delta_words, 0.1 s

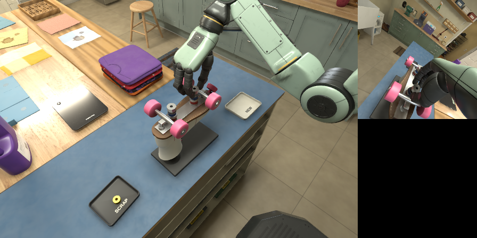R 33 437 487, 0 100 0, -77 0 -64, 22, tips 19 35 149, 31 76 150, 8 77 150, -13 48 80. Camera 704, -2 76 64, 100 3 0

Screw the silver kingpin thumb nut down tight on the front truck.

R near 1 tipaway 0 close 10t501511497i499494498m500494497r500500499
